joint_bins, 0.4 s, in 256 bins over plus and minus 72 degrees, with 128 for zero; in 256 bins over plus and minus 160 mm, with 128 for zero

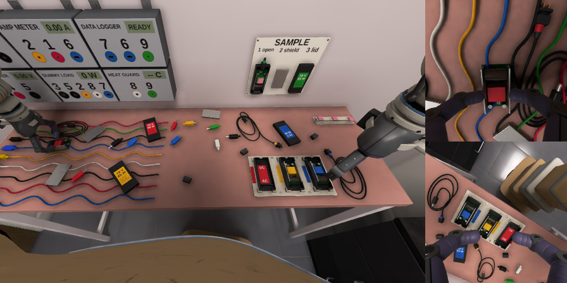R joints 134 35 -111 131 -71 30 55, 292 -231 207, 0 0 -100, -64 77 0, 42, tips 0 -30 131, 0 29 131. L joints 97 62 -128 49 -67 23 -76, 351 637 19, 0 0 -100, 93 38 0, 32, tips 0 26 130, 0 -24 130. Torso joints 604. Base. Head 9 54. Camera 89 13 526, 58 9 -81, 16 -99 0

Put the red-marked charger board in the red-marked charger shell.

128 128 128 128 128 128 128 86 128 128 128 128 128 128 143 129 126 129 114 126 123 35 128 126 127 128 131 127 128 128 128 128 128 128
